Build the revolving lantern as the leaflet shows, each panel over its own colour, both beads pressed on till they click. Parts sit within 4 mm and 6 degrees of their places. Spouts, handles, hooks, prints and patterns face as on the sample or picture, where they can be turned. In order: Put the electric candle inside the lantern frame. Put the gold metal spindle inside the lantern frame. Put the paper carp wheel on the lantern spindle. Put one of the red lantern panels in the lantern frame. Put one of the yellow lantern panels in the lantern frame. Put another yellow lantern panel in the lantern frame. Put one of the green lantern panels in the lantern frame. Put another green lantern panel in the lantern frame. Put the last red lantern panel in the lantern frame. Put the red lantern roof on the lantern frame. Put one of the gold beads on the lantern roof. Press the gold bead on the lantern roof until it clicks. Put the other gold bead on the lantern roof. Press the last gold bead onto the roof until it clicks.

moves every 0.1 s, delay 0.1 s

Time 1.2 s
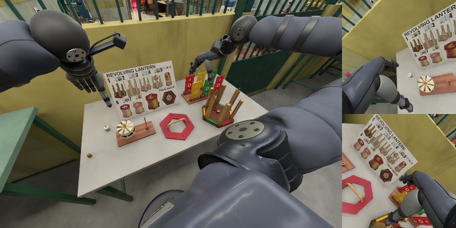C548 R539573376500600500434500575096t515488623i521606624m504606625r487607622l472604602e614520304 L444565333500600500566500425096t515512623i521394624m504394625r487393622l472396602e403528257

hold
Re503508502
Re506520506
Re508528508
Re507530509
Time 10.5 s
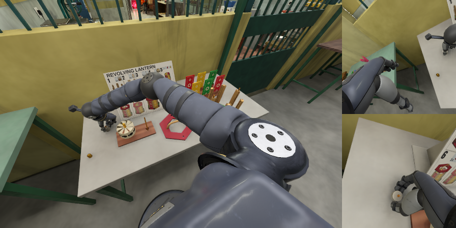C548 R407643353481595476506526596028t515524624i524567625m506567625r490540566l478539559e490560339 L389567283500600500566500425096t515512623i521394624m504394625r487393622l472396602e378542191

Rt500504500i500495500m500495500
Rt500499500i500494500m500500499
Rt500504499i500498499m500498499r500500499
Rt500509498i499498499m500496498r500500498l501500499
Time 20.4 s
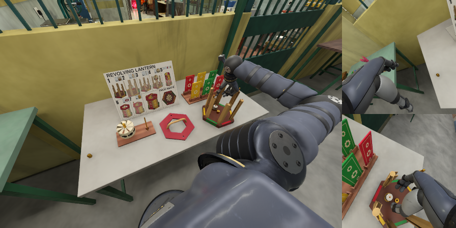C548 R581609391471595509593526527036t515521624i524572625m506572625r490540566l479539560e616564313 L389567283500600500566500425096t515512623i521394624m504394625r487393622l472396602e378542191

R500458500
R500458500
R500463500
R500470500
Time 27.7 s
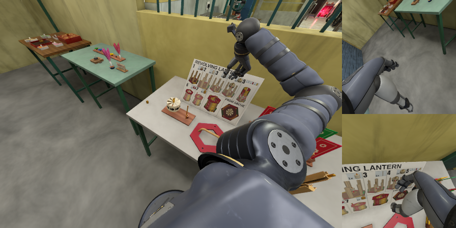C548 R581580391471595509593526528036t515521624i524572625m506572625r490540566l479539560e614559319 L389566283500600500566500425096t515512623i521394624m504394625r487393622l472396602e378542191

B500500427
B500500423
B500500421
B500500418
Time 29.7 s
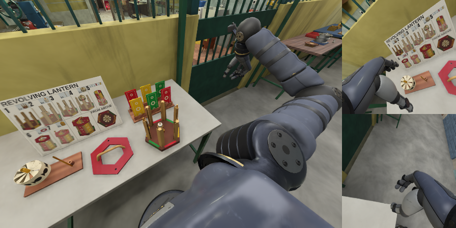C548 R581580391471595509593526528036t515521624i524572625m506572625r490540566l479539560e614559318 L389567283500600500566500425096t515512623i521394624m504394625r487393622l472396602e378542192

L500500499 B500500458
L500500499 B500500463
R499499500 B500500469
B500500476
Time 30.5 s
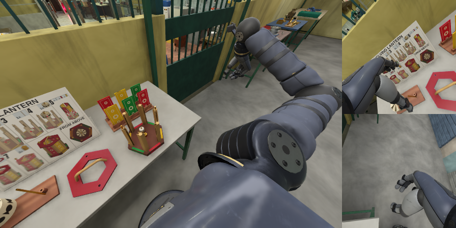C548 R580580391471595509593526527036t515521624i524572625m506572625r490540566l479539560e614559319 L389567283500600500566500425096t515512623i521394624m504394625r487393622l472396602e378542191

hold
Lm500501500 B500500500
Li498500500m500515500r500508501l500501501
Li496500500m500547485r500538496l502520507
Li495500500m501556465r502563471l505552499
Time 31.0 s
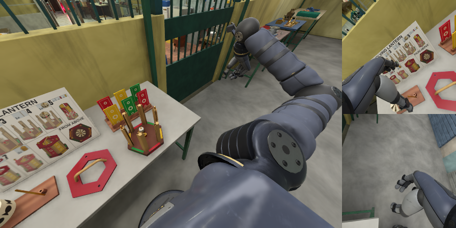C548 R580580391471595509593526528036t515521624i524572625m506572625r490540566l479539560e614559319 L389567283500600500566500425096t515512623i521394624m504397625r488395622l472396602e378542191

Lm502543453r502555450l507563472
Li498500500m502519463r502528451l505543452
Lr501505472
Ll500500481
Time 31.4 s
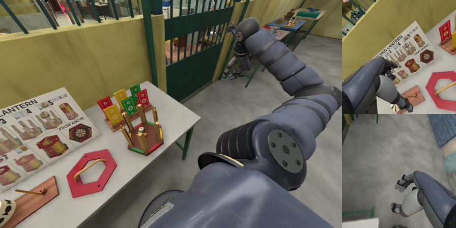C548 R580580391471595509593526528036t515521624i524572625m506572625r490540566l479539560e614559319 L389567283500600500566500425072t515512623i516396624m506455580r490460577l479462580e378542191

Lr500500497
L498504499500502500500t500492501i500508501r500500498l501500498
L496510497500505500500t500488501i500511501
L491521493500510500500t500487501i500512501
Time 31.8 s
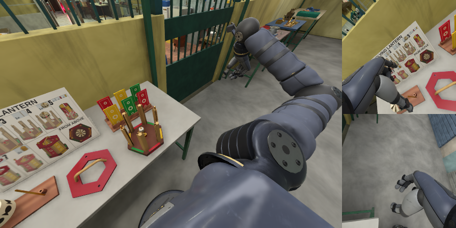C548 R580580391471595509593526528036t515521624i524572625m506572625r490540566l479539560e614559319 L388567282500600500566500424069t515511623i516396624m506457575r490460567l478461561e378542191

L486533489500516500500t500487500i500513500
L483541486500521500500t500487500i500514500
L481545485500523500500t500487500i500513500
L481546485501523500500t500487500i500513500
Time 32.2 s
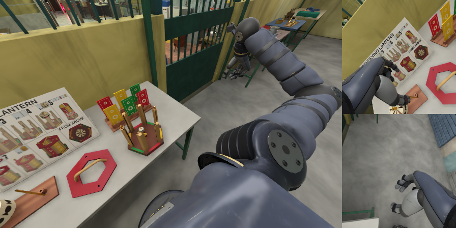C548 R580580391471595509593526528036t515521624i524572625m506572625r490540566l479539560e614559319 L383580278500600500547500412043t515494624i516414625m506457575r490460566l479461560e379549179

L481545485501522500500t500489500i500512500
L483540487500520500500t500491500i500512500
L485534489500518500500t500492500i500504500
L489526492500513500500t500492500i499504500
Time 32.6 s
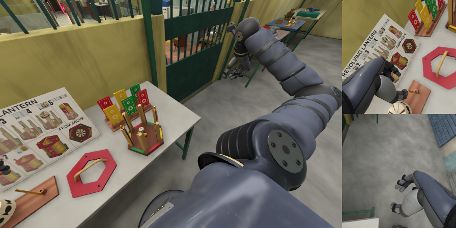C548 R580580391471595509593526528036t515521624i524572625m506572625r490540566l479539560e614559319 L375599272500600500517500401022t515480624i516429625m506457575r490460566l479461560e383555169

L493517494500508500500t500498499i500505499l500500499
L497509497500505500500t501485496i502519495m500500498r500500498l500500498
Lt500496499i500504499m500499500r500500499l500500499
L500500500t501483495i502514495m500500498r500500498l500499498
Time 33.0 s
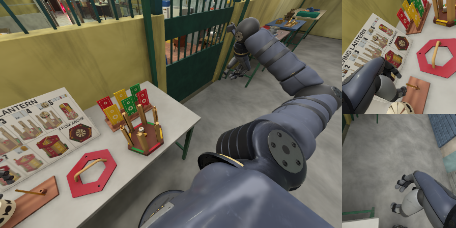C548 R580580391471595509593526528036t515521624i524572625m506572625r490540566l479539560e614559319 L372607270500600500502500400010t515472623i516438624m506457574r490460566l479461559e384557167

Lt499505502i498491503m500500501r500500501l500500501
Lt500498500i500503500m500500499r500499500l501500500
L500503500502500502500t499510503i498490503m500500501r500500502l500500501
L500511500504500504500i499494501r500500501
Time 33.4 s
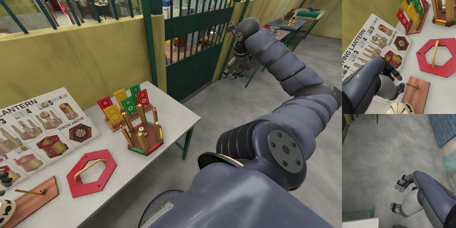C548 R580580391471595509593526528036t515521624i524572625m506572625r490540566l479539560e614559319 L372607270500600500502500400003t515466623i516441624m506457574r490460565l479461559e384557167

L500518499505500506500l500500501
L500522499505500506500
L501520500504500504500
L500515500
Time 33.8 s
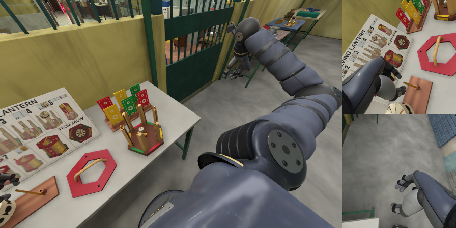C548 R580580391471595509593526527036t515521624i524572625m506572625r490540566l479539560e614559319 L371614270493600506502507400011t515472624i515435625m506457574r490460566l478461560e385558165

L500509500
hold
hold
hold
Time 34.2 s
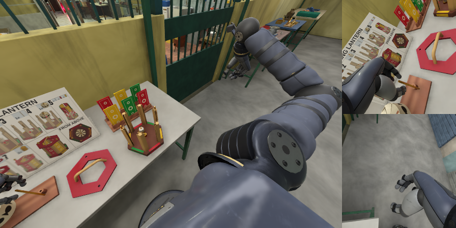C548 R580580391471595509593526527036t515521624i524572625m506572625r490540566l479539560e614559319 L372619270492599508502508400011t515472624i515435625m506457574r490460566l478461560e385559164

Lt500495500i500504500
hold
Lt500495500
Lt500496500i500504500
Lt500496500i500504500
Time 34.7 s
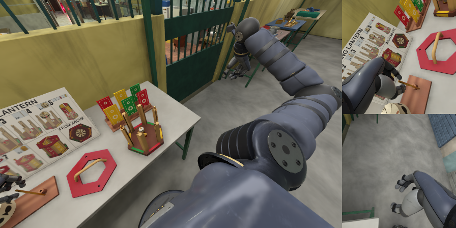C548 R580580391471595509593526528036t515521624i524572625m506572625r490540566l479539560e614559319 L372618270492599508502508400004t515467624i515439625m506457574r490460566l478461560e385559164

Li500504500
Lt500496500i500504500
Lt500496500i500504500
Lt500496500i501504500
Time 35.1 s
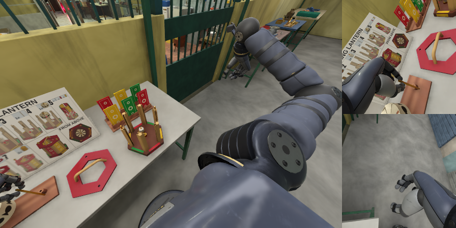C548 R580580391471595509593526527036t515521624i524572625m506572625r490540566l479539560e614559319 L372618270492599508502508400000t515463624i516443625m506457574r490460566l478461560e385559164

Lt500499499i500502499
Lt500498499i500503499m500500499r500500498l500500498
Lm500500498
Lt501496499i501503499m500500497r500500497l501500498
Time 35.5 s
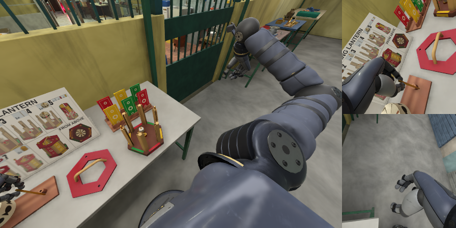C548 R580580391471595509593526528036t515521624i524572625m506572625r490540566l479539560e614559319 L372618270492599508502508400000t515463624i516444625m506457574r490460565l478461559e385559164

Ll501499498
hold
hold
L500498500
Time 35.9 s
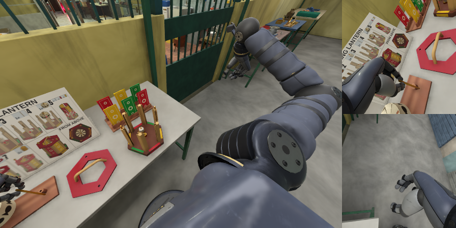C548 R580580391471595509593526527036t515521624i524572625m506572625r490540566l479539560e614559319 L372618270492599508502508400000t515462624i517444625m506457571r490460563l479460557e385559164

L500494500
L501488502e499495501
L503483505500501500500e498494503
L506475511500503500500
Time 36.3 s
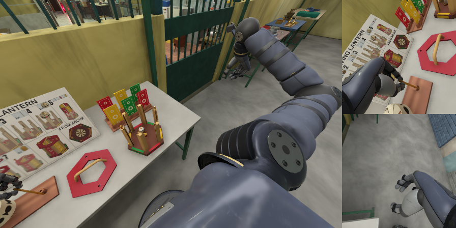C548 R580580391471595509593526528036t515521624i524572625m506572625r490540566l479539560e614559319 L372615271491599508501508400000t515462624i517444625m506457571r490460563l479460557e385558164

L509469516500505500500
L513465522500506500500
L516463526499507499500
L518461529499508499500
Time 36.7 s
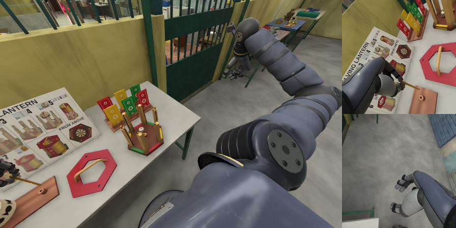C548 R580581391471595509593526528036t515521624i524572625m506572625r490540566l479539560e614559319 L376602278492599509494508401000t515462624i517444625m506457571r490460563l479460557e383557170

Re500501500 L520461531499508499500e489490534
L522461531499508499500e489488536
L522462530500508499500e493487537
L524463530500509499500e495485538
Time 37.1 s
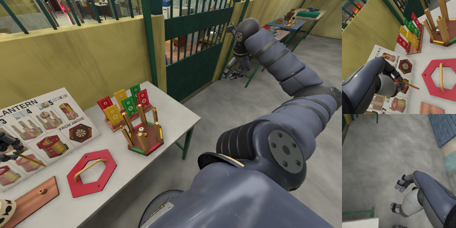C548 R580581391471595509593526527036t515521624i524572625m506572625r490540566l479539560e614559319 L385585291495600508482507402000t515462624i517444625m506457571r490460563l479460557e378553184

Re499500501 L526464530499509499500e497484542
L529468531499508500500
L532473532500508500500
L535480533500508499500
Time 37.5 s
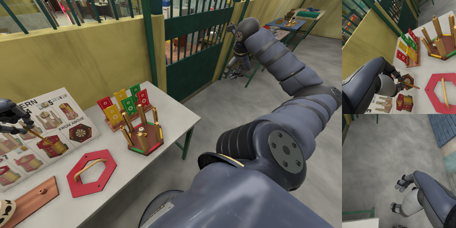C548 R580581391471595509593526527036t515521624i524572625m506572625r490540566l479539560e614559319 L397570305496600507470506405000t515462624i517444625m506457571r490460563l479460557e377546202

L537485534499508499500
L540492533499508499500e509491542
L542495532500508499500e512490542
L544498530500508500500e514492541
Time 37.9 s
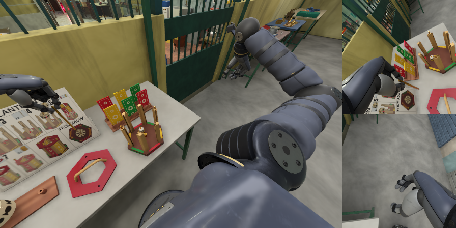C548 R580581391471595509593526527036t515521624i524572625m506572625r490540566l479539560e614559319 L414565319499600506458505409000t515462624i517444625m506457571r490460563l479460557e379542221

L545499528500508500500e516494540
L546500526500508499500e518495539
L548500524499507499500
L549501521499507500500
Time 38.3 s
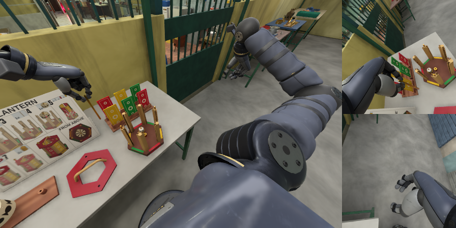C548 R580580391471595509593526527036t515521624i524572625m506572625r490540566l479539560e613559319 L434564331500600505448504415000t515462624i517444625m506457571r490460563l479460557e386539238

L549503519500508500500
L547508516500508499500
L544514512500508499500e520505526
L536524507499508500500e515509519
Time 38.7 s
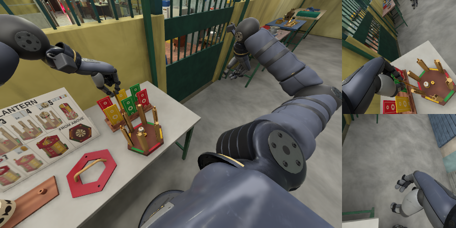C548 R580581391471595509593526527036t515521624i524572625m506572625r490540566l479539560e613559319 L454567339501600504438504422000t515462624i517444625m506457571r490460563l479460557e396539253

L529532503499509500500e511515515
L521538500500508499500e506521510
L513542497500507499500e501524504
L507540495499506500500
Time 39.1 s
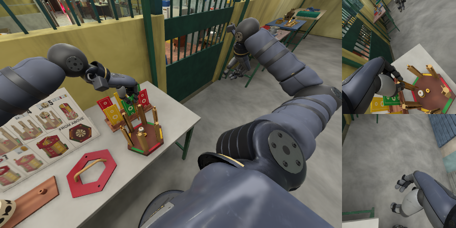C548 R580581391471595509593526527036t515521624i524572625m506572625r490540566l479539560e613559319 L466581340502600502429503430000t515462624i517444625m506457571r490460563l479460557e401545260

L503534496500504500500
L502525497500503500500
L501518498
L500510499
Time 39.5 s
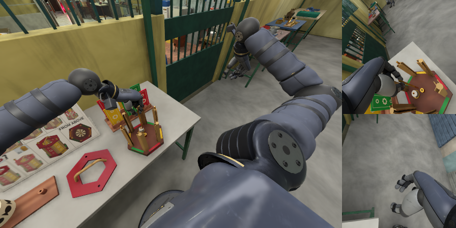C548 R580580391471595509593526527036t515521624i524572625m506572625r490540566l479539560e613559319 L468595339502600501425502434000t515462624i517444625m506457571r490460563l479460557e401554260

L500505499
hold
L500500500
hold
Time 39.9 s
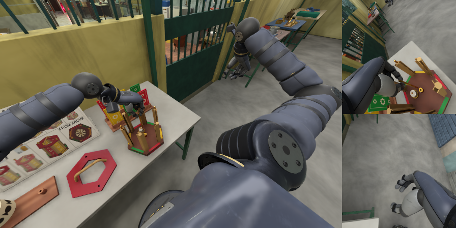C548 R580580391471595509593526528036t515521624i524572625m506572625r490540566l479539560e613559319 L468597338502600501425502434000t515462624i517444625m506457571r490460563l479460557e401555260

hold
L500501500
L499504501
L499507502
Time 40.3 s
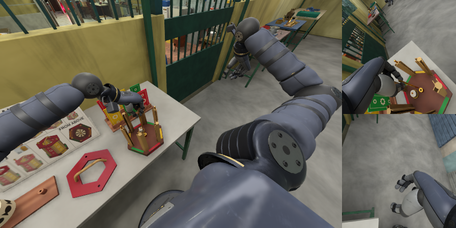C548 R580580391471595509593526528036t515521624i524572625m506572625r490540566l479539560e613559319 L468597339502600502425502434000t515462624i517444625m506457571r490460563l479460557e401556260

L500510502
L500513503
L499515503
L499515502
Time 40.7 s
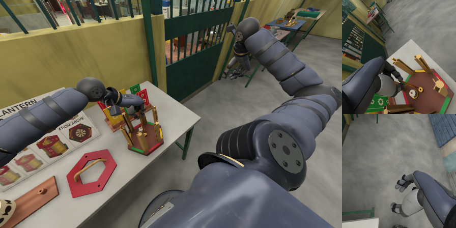C548 R580580391471595509593526527036t515521624i524572625m506572625r490540566l479539560e613559319 L468602340501600501425502434000t515462624i517444625m506457571r490460563l479460557e401558260

L500514502
L500512501
L500509500e501502501
L500506500
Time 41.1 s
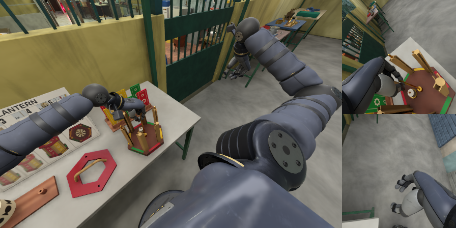C548 R580580391471595509593526527036t515521624i524572625m506572625r490540566l479539560e613559319 L468608341502600501425502434000t515462624i517444625m506457571r490460563l479460557e402562261

L500503500
hold
hold
hold
